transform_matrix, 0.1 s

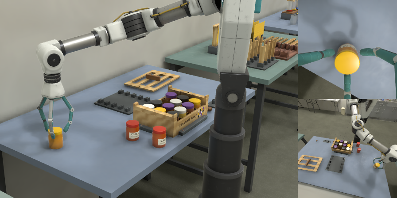R 636 -43 65, 0 0 -100, -92 40 0, 61, tips 0 -37 199, 32 18 199, -32 18 200. Base. Camera 131 1383 800, 10 -92 -37, -99 -12 3
matrix: -0.395 -0.919 0.000 0.636 -0.919 0.395 -0.001 -0.043 0.001 0.000 -1.000 0.065; gripper: 0.061; thumb: 0.000 -0.037 0.199; index: 0.032 0.018 0.199; middle: -0.032 0.018 0.200
base: 0.000 0.000 0.000

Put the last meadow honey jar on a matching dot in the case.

matrix: -0.395 -0.919 0.000 0.637 -0.919 0.395 -0.002 -0.043 0.002 0.000 -1.000 0.065; gripper: 0.052; thumb: 0.000 -0.033 0.199; index: 0.028 0.016 0.199; middle: -0.027 0.015 0.200
